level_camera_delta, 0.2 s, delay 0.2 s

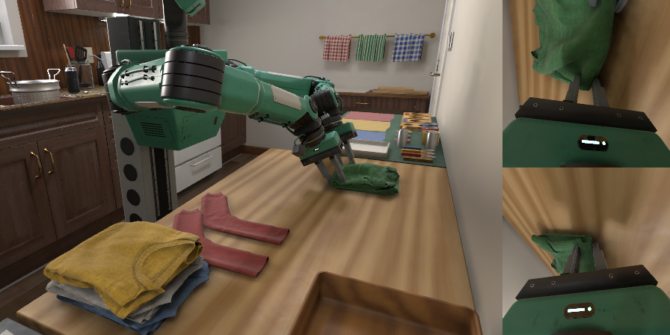R 228 327 884, 51 86 -1, -79 47 39, 25. L 290 329 998, 33 87 -38, -80 47 37, 25. Base. Camera 352, 0 32 95, 100 1 0

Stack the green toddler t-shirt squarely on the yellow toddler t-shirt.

R504504498500500500487 L503503498499500499487 B500500500
